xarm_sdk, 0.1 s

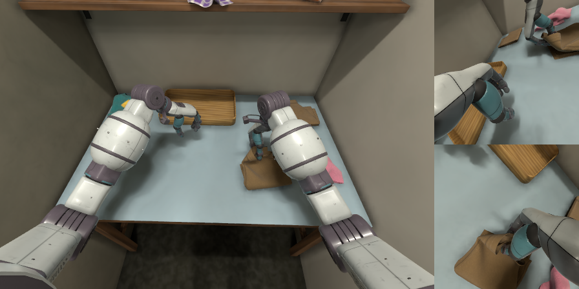R 624 -129 855, -53 -16 -84, 81 23 -55, 0, tips 21 46 153, 29 67 154, 6 65 154. L 700 176 902, 0 0 -100, -68 74 0, 45, tips 21 -26 153, 30 -91 155, 6 -91 155. Base. Camera 123 6 1529, 63 5 -78, 8 -100 0
right.set_servo_cartesian([623.7, -129.5, 855.4, -146.8, 0.4, 105.9])
right.set_gripper_position(0)
right.move_thumb(21.4, 45.5, 153.2)
right.move_index(29.4, 67.1, 154.5)
right.move_middle(6.0, 64.7, 154.1)
left.set_servo_cartesian([699.6, 176.2, 901.9, 179.9, -0.1, -137.4])
left.set_gripper_position(320)
left.move_thumb(20.9, -25.7, 153.2)
left.move_index(30.0, -90.7, 154.7)
left.move_middle(5.6, -91.1, 154.7)
base.move(0.0, 0.0, 0.0)

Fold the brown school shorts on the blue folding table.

right.set_servo_cartesian([630.1, -127.4, 846.1, -143.2, 0.2, 105.8])
right.move_thumb(23.9, 69.2, 144.3)
right.move_index(28.9, 51.1, 147.8)
right.move_middle(5.8, 58.0, 150.8)
left.set_servo_cartesian([699.5, 176.1, 902.1, 180.0, -0.2, -137.4])
left.move_thumb(21.1, -26.0, 153.2)
left.move_index(29.9, -90.0, 154.7)
left.move_middle(5.6, -91.0, 154.6)
base.move(0.0, 0.1, 0.0)
